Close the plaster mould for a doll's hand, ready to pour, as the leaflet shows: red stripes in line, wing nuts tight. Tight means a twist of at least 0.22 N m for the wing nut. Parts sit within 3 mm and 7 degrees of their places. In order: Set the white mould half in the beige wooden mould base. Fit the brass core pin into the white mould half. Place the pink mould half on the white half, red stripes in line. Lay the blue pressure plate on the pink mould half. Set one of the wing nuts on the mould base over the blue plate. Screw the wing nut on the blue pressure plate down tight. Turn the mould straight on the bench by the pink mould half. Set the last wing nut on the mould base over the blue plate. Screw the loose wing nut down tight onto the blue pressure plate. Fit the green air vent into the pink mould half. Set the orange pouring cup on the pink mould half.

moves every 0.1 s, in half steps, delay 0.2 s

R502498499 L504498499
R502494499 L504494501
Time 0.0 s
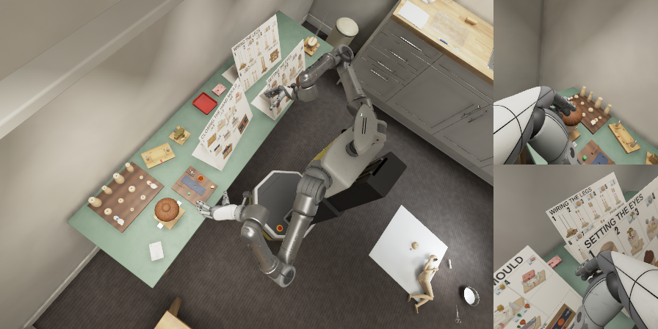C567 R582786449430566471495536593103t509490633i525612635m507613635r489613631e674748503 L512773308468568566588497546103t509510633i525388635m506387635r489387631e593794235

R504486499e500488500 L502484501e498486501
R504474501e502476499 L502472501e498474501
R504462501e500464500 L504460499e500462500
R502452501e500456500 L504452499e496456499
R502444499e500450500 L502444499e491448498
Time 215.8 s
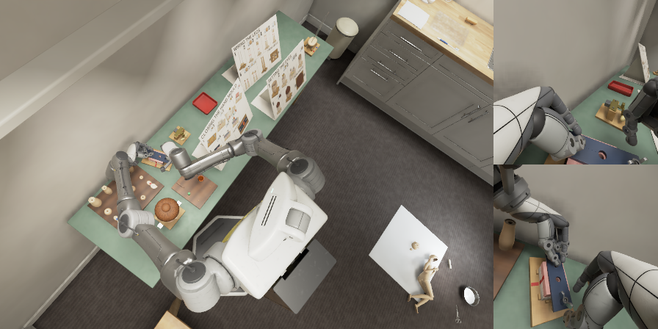C567 R457824371500600499444500583019t514525634i516576635m507547580r489543571e557765374 L433830380566571524530505405000t517459634i517440635m507453580r489456571e444756277

R519520498
R524514494
R525506487 Lt497519503i499502499
R521500478 Li499502499
R511500471500502500500
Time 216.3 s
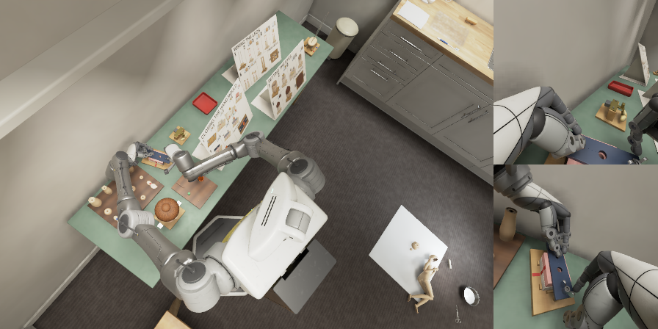C567 R461828370500600500444500583019t514525634i516576635m507547580r489543571e560768373 L433830380566571524530505405000t517459634i517439635m507453580r489456571e444756277

R499502468e489506490 Lt497520503i499501500
R487502466i501491499
R476502471i503486499
R470502476i503482498 Li499499500
R487498486i504479498 Li500498500
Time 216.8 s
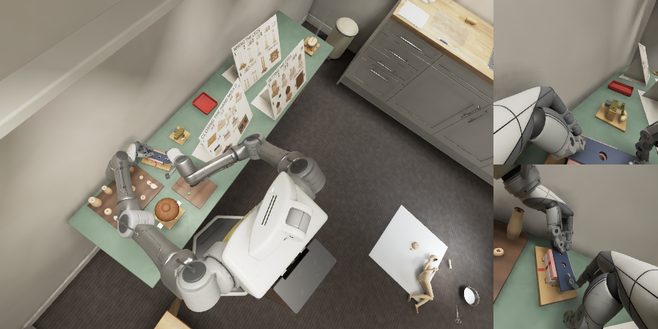C567 R463828366500600501446499584026t514525634i514588636m507547580r489543571e561769371 L433830380566571524530505405000t517460634i517440635m507453580r489456571e444757276

R508500492i504478497 L507518490
R515502495i504477497
R511502495i503474496
Ri502471495
Ri502469494 L506516489
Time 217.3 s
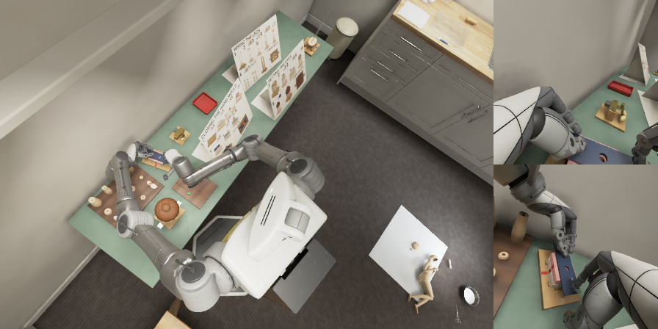C567 R460828364499600501445499584025t514525634i517588636m507547580r489543571e559770370 L433830380566571524530505405000t517462635i517438635m507453580r489456571e443757276

Ri502467493
Ri503466492
Ri503465491 Lt497517502
R509504491499500498500i504463490 Lt497516502
Ri504463489
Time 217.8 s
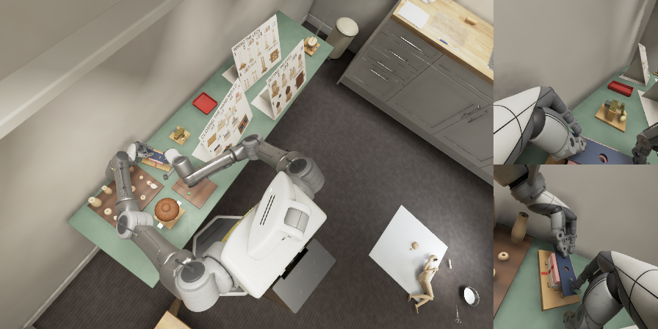C567 R460828364499600501445499583024t514525634i516585637m507547580r489543571e559770370 L433830380566571524530505405000t516462635i517438635m507453580r489456571e443757275

R508502492i505463489
R509492491i505463489 Lt498514502
R507484495i506464489 Lt498513502
R497484508497500497500 Lt498511502
R486486522i501496499e484482514 Lt498510502
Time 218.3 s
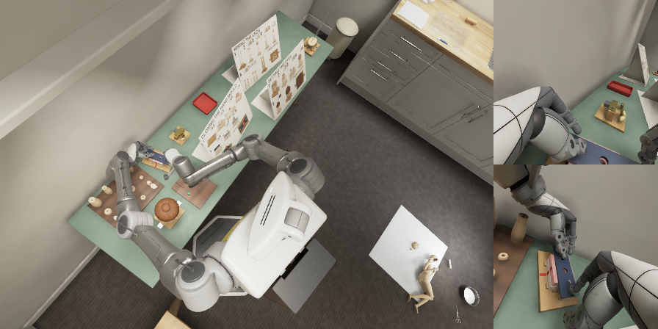C567 R461826364499600502445498583019t514525634i516574635m507547580r489543571e559770371 L433830380566571524530505405003t516465635i517438635m507453580r489456571e443757275

R480492529i497521508
R484498523497500499500i496525508 Lt498511502
R492500512i497518505 L502518490
L502518490t498510502
Lt498509502
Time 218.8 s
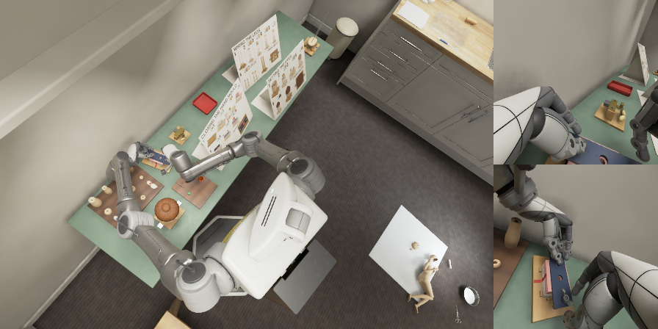C567 R458824369501600499444501583017t514525634i517570634m507547580r489543571e557767373 L433830380566571524530505405001t516463635i517438635m507453580r489456571e444757276

Ri500501500
R498504501 Lt499509502
R498512505502500499500 Lt499508502
R500518509503500501500
R507520506 Lt499507502
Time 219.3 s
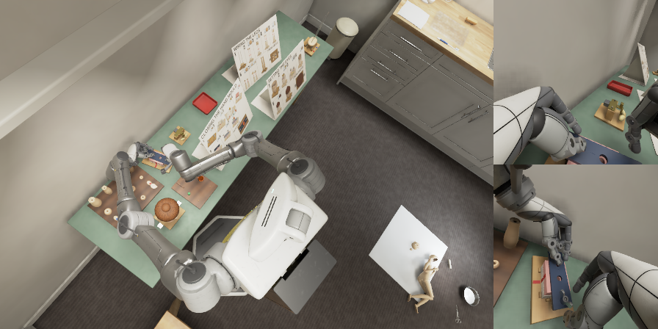C567 R458824369500600499444501583019t514525634i516575635m507547580r489543571e557766373 L433830380566571524530505405001t516462635i517438635m507453580r489456571e444757276

R516518502
R524512494
R524504485 Lt499507502
R517502475 Lt499506501
R509502470
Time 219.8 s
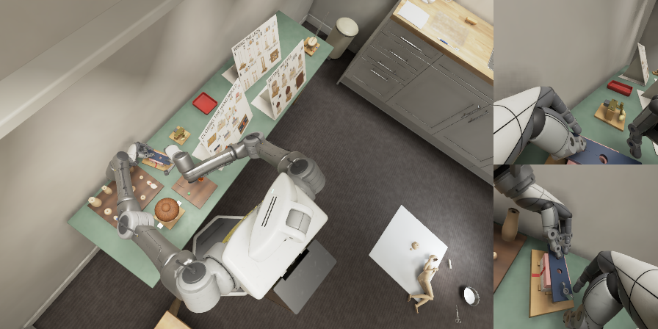C567 R461828369500600500444500583019t514525634i516575635m507547580r489543571e560768372 L433830380566571524530505405000t516462635i517438635m507453580r489456571e443757276

R495500469e484504489
R484500470e475500489
R472502475i502491499 Lt499505501
R470500481i503487499
R490498487i503484498 Lt500503501
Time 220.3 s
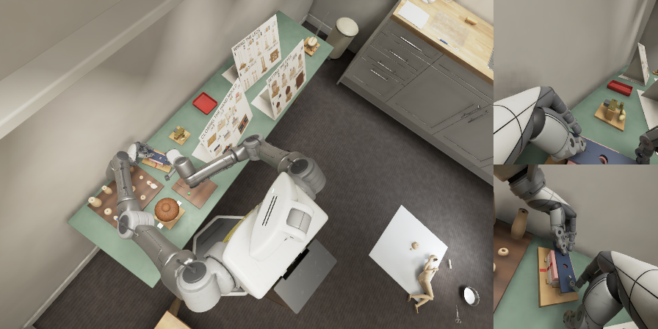C567 R462828363500600501445499584025t514525634i514587636m507547580r489543571e560770370 L433830380566571524529504405001t516463635i517438635m507453580r489456571e443757276

R512504497i503484498
R514504498i503481498
Ri502479497
Ri502477496 Lt500503501
Ri502474495 L501516493t500502501
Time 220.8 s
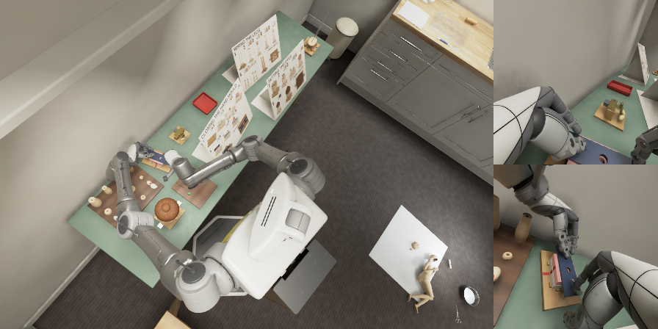C567 R460828362499600501444499583025t514525634i516586636m507547580r489543571e558770370 L433830380566571524530504405000t516462634i517438635m507453580r489456571e443757276

Ri502472495
Ri502471494
Ri502469493 L501516493t500501501
Ri502468492 L501514493
Ri502467491
R508502494i503465491
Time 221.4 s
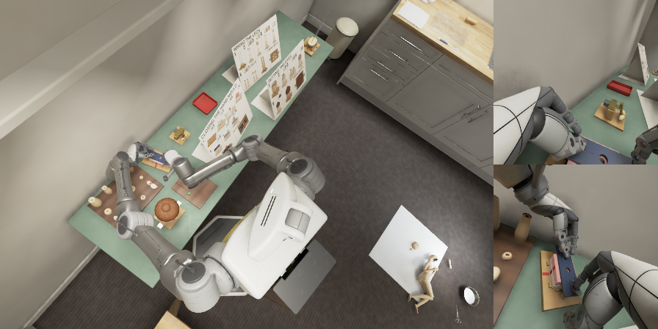C567 R460828363499600501444498583024t514525634i517585637m507547580r489543571e559770370 L433830380566571524530504405000t516462635i517438635m507453580r489456571e443757275

R510492493i504464490
R507484497i505463489 Lt500499500
R499482512497502497500i503479493
R487488530i497517506
R483494531498502496500i496524508 L501516497t500502500
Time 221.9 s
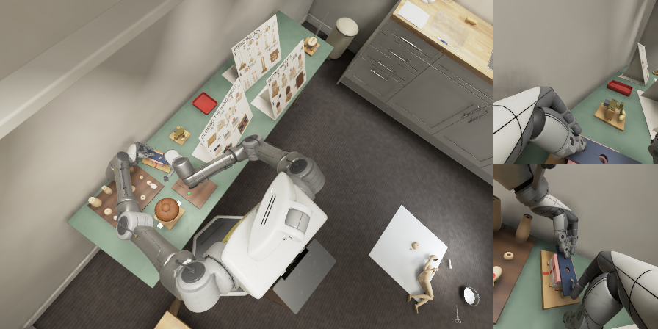C567 R461826362499600501444499583008t514525634i519552628m507547580r489543571e559770370 L433830380566571524530504405000t517461635i517438635m507453580r489456571e443757275

R488498523499502498500i497520506 L501518497
R494498511i499510502e492490508
Lt500501500
hold
hold
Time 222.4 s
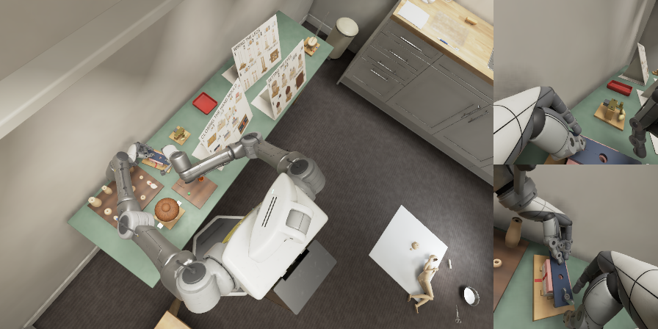C567 R458824367501600499445501584018t514525634i516574635m507547580r489543571e557767372 L433830380566571524529505405000t517461634i517438635m507453580r489456571e444757276

hold
R500510504
R501518508501498502500
R508522508
R514518502
R521512493
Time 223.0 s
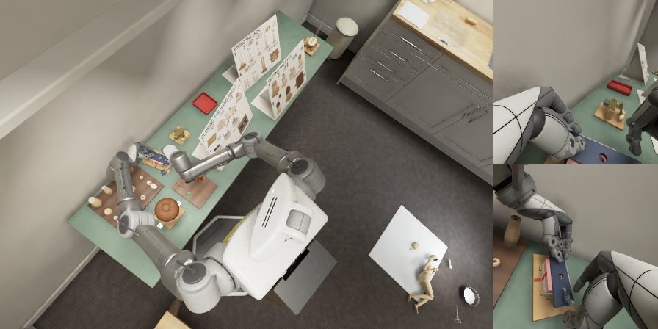C567 R458825368501600500445501584019t514525634i516575635m507547580r489543571e557767372 L433830380566571524529504405000t517461634i517438635m507453580r489456571e444757276

R523504483
R518502477
R509502472 Lt500500501
R496502467
R485502467i501491499
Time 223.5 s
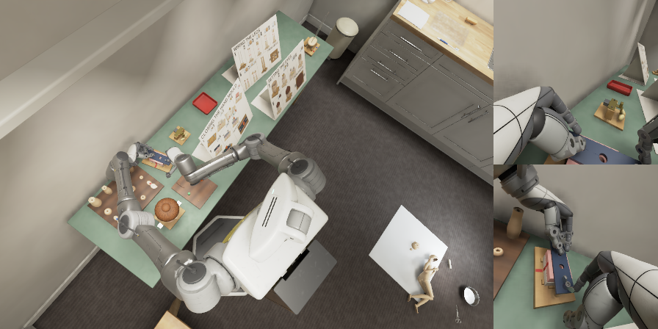C567 R463828366500600500445500583021t514525634i516579636m507547580r489543571e562769372 L433830380566571524529504405000t517461634i517438635m507453580r489456571e444757276

R473502473i503486499e470500487
R468502477i504480499e467496490 Lt500499500
R484498483i504477498 L502516495
R510502493i504476497 Lt500498500
R515504495i505473496
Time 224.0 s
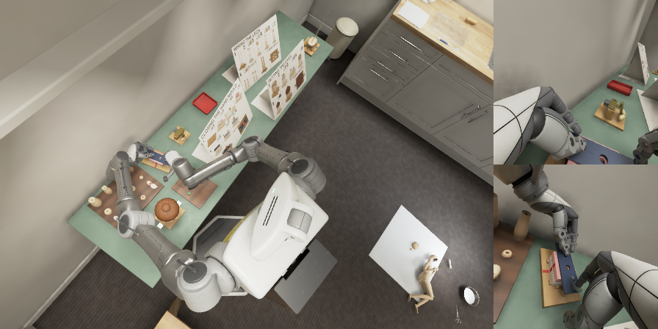C567 R460828361500600501446499584026t514525634i514589636m507547580r489543571e557770369 L433830380566571523529504405000t516462635i517438635m507453580r489456571e443757276

Ri504470495
R508504492i503467494
Ri502465493 L501514493
Ri502463492 Lt501498499
Ri503461491
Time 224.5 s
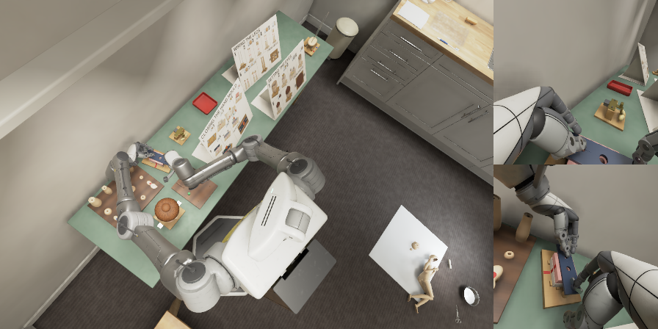C567 R461828362499600501445499583026t514525634i517589637m507547580r489543571e559770369 L433830380566571524530504405000t516462635i517438635m507453580r489456571e443757275

Ri504459489 Lt501497499
Ri504458489
Ri503458488
R508500488
R509490490 Lt501496499
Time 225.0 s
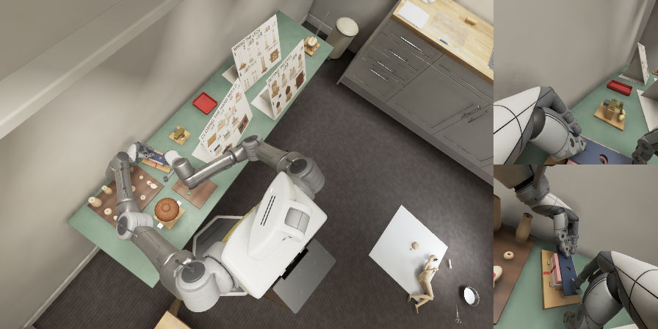C567 R460828362499600501444499583025t514525634i517588637m507547580r489543571e559770370 L433830380566571524529504405000t516462635i517438635m507453580r489456571e443757275

R507482495
R497482517i501495498 Lt501496499
R482490534497500497500i496522508
R481498537i496525509 L500516500t500500501
R487498525i498518505 L502518499t500497499i500503499r500500499
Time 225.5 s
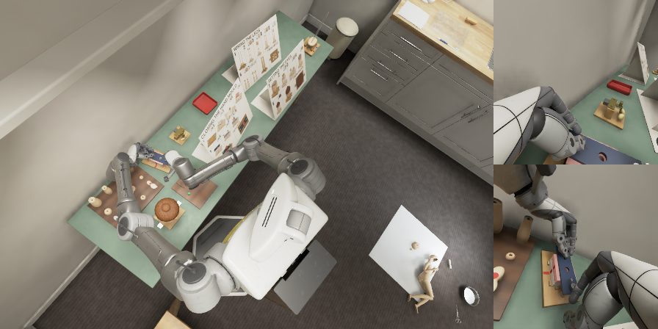C567 R461825362500600500444500583006t514525634i520549626m507547580r489543571e559770370 L434830379566571524529505405000t517459634i517438635m507453580r489456571e443758275

Lt500501500i500499500r500501500
R498500505 Lt500499500i500499500r500500501
L501518497t500500501i500499501r500500501
Lt500500501
hold
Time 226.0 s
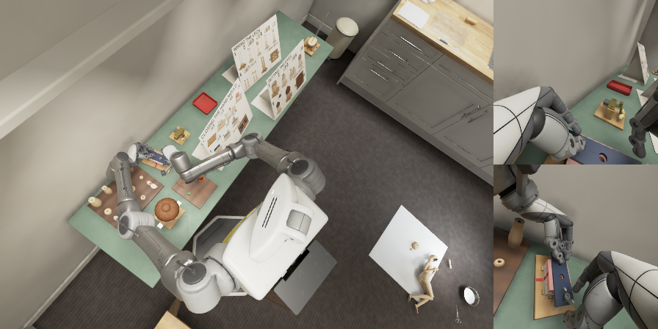C567 R458824367501600499444501583019t514525634i517575635m507547580r489543571e557768372 L434830379566571524529505405000t517460634i517438635m507453580r489457571e444757276

L501518497
R501492502500494500500t501503500i500497500e500490511 L501516497
R501478502500486500500t501504500i500496500e503480523
R499476503497468499500e514472536
R496486502496448500500t501503500i500496500e522466545
R495496504496436500500t501503500i500496500e525458552
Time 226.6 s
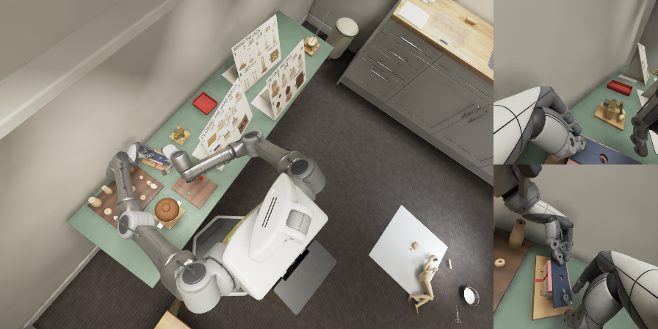C567 R458822367501600499441501580016t515528634i517573635m507547580r489543571e558766374 L433830380566571524530504405000t517461635i517438636m507453580r489457572e444757276

R497498503496432500500i500496500
R497500503496430500500t501503500
R495500504494430501500t500501500i499500500 Lt500499500
R495500504494430501500t500507499i501492498m500500499r500500499
R495498504494428501500t500500501i500499500m499500500r500501500e475414548
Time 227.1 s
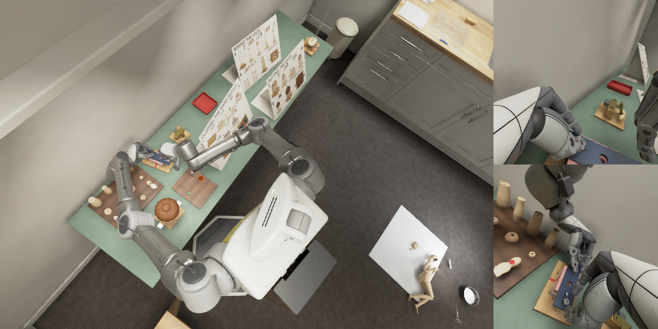C567 R457820367503600498408504538009t516532634i517567635m507547580r489543571e563755386 L433830380566571524530504405000t517461635i517438636m507453580r489457572e444757276

R497500503493428499500t500501500i500498500r500501500
R495498504493430499500i499504501r500500501 Lt500498500
R495498504493434499500
R495498509496440500500e423408504
R495498509497442499500e441456489
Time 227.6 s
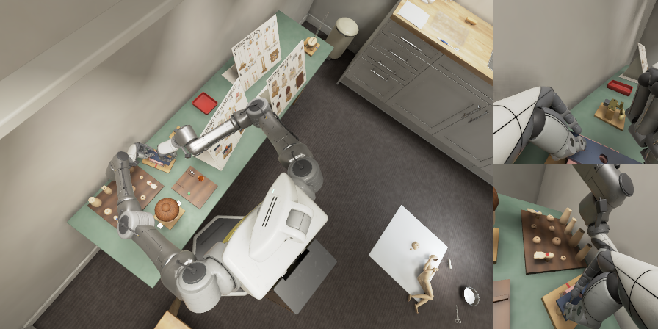C567 R457821367506600497403505476005t516534634i517565635m506547580r489544571e556734397 L433830380566571524530504405000t517461635i517438636m507453580r489457572e444757276

R495498502496436500500e459510477
R495496498495430498500
R497498497495428498500
R496500500495430498500
R496506500494432496500 Lt501498499
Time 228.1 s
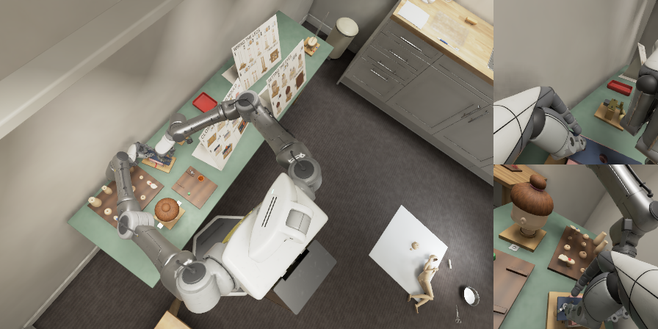C567 R456820369507600498431503427006t516534634i517566635m506547581r489544572e543726394 L433830380566571524530504405000t517461635i517438636m507453580r489457572e444757276

R496512500495440498500
R497524499497458497500
R500528500499478498500 L502516495
R502518499 Lt501497500
hold
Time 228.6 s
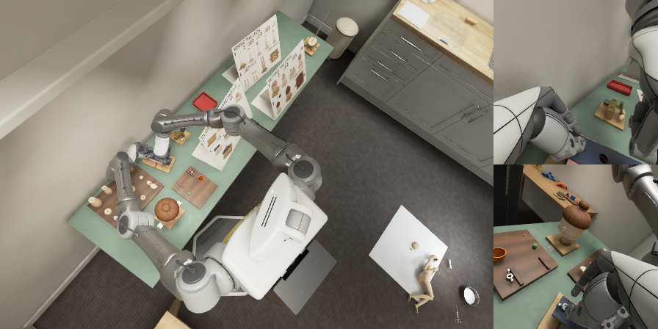C567 R455823369509600498478500402006t516534634i517566635m506547581r489544572e528734380 L433830380566571524529504405000t517461634i517438636m507453580r489457572e444757276

R500502500500498500500
hold
hold
hold
R503506501501500497500
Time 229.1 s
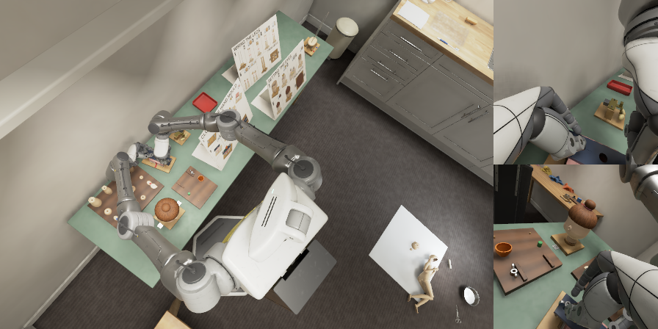C567 R455825369509600498482500402006t516534634i517566635m506547581r489544572e525735377 L433830379566571524529504405000t517460634i517438636m507453580r489457572e443757275

R503514501
R500516500
R500516500499502498500
R500512500499512498500
R501510502499526498500e516500517
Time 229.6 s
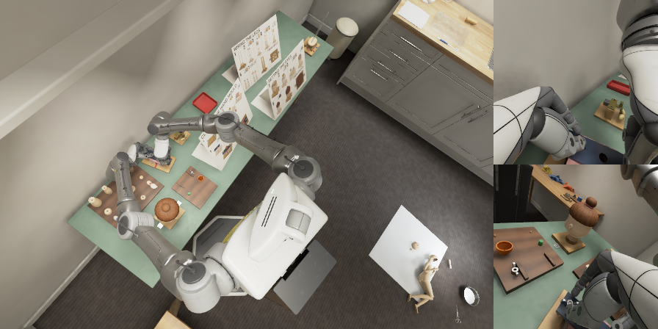C567 R455827369510599499482501402006t516534634i517566635m506547581r489544572e524736375 L433830379566571524529504405000t517460634i517438636m507453580r489457572e443757275

R502506505498548495500e540496541
R501502506497566493500
R502500504495572493500 Lt500499500
R502498504494570496500i500501500e559488550
R502500504494566496500
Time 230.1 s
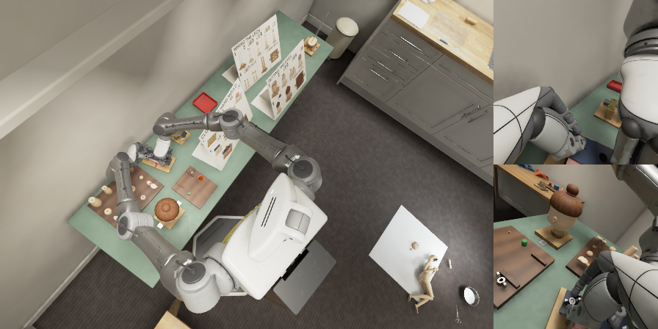C567 R455829369514599494453501412006t516534634i517566635m506547581r489544572e530736381 L433830379566571524529504405000t517460634i517438636m507453580r489457572e443757275

R502500504492562497500
R501500502492556497500
R503500501493548499500e517468523
R502500499496530500500t500505499i500495499m501500499r500500499
Rt501510497i501491497m501500496r500500497
